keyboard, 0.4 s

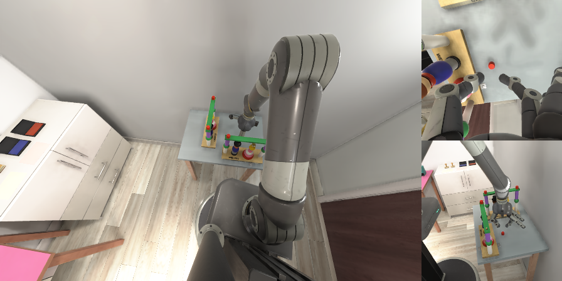R 202 779 475, 0 100 -1, 36 1 93, 31, tips 0 -28 175, 30 125 157, 0 26 178, -30 124 157. Camera 872, 0 88 48, 100 0 0

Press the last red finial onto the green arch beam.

> f37
